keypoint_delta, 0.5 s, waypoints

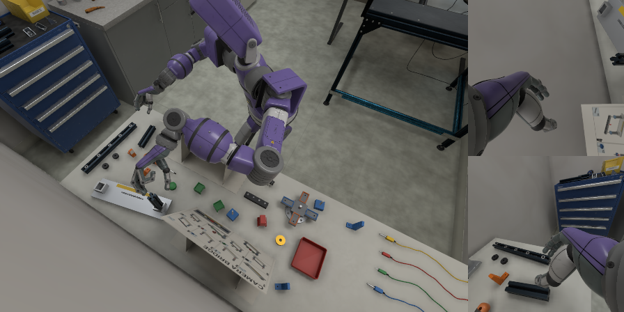R -475 924 846, -24 72 -65, -92 4 38, 52, tips 15 13 124, 24 80 125, 6 80 125, -10 40 66. L -240 668 287, 14 65 -75, 98 3 22, 54, tips 14 -13 124, 24 -81 125, 6 -81 125, -10 -40 66. Base. Camera 1063, 1 85 52, 100 -1 0

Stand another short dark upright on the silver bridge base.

R514567478512507507500502500t500500500i500500500m500500500r500500500 L501497497498500501508500500t500500500i500500500m500500500r500500499 B500500500
